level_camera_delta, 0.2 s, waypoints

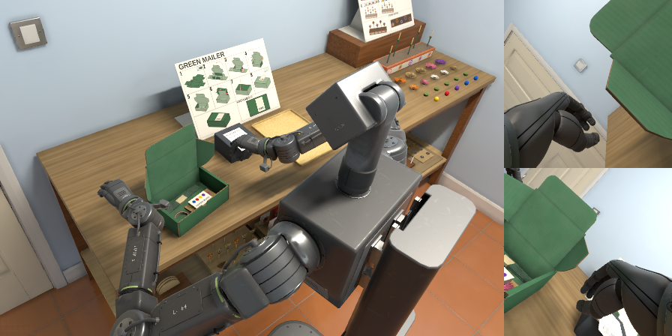R -9 850 994, -43 87 27, -74 -50 46, 11, tips 13 27 105, 18 50 105, 4 51 106, -11 51 103, -23 54 92. L -346 831 782, -48 74 48, 52 67 -53, 11, tips 12 -26 105, 18 -50 106, 3 -51 105, -10 -51 102, -23 -53 92. Base. Camera 1770, 4 67 74, 100 -5 0

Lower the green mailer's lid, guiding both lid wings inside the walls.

R456492540507506510494t500502500i500499500m500499500r500500500l500499500 L487499516503493502494t500498500i500501500m500501500r500500500l500501500 B500500500
